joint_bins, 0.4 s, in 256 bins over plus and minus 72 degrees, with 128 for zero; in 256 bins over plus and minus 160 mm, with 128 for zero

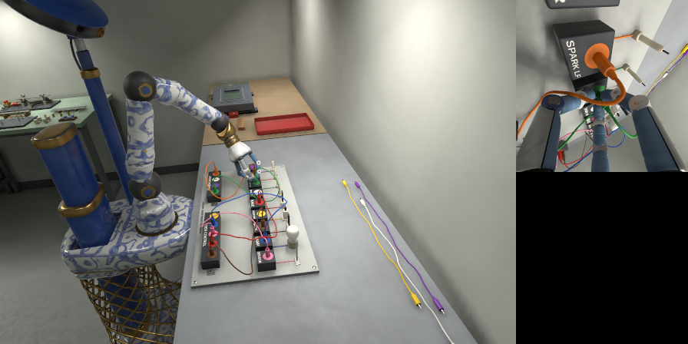R joints -22 6 11 127 -53 52 103, 448 70 71, 44 -44 -79, 68 -41 61, 13, tips 0 -21 146, 11 0 144, -11 1 144. Torso joints 432. Base. Camera 412 -934 702, 4 85 -52, 99 -9 -7

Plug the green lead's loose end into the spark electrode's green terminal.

128 128 128 128 128 128 128 48 128 135 129 153 135 135 103 136 135 128 128 128 128
